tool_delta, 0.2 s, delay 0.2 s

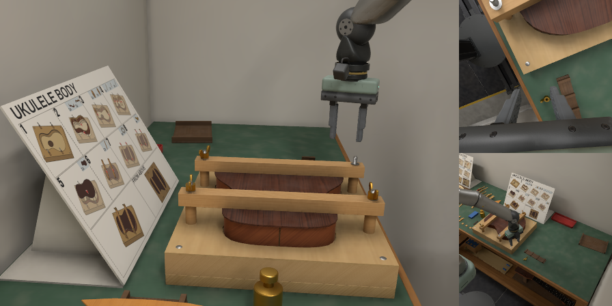R 254 266 968, 0 100 -1, -92 0 39, 45. Base. Camera 398, 0 31 95, 100 -1 0

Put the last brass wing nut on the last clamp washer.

R422525547500500490503
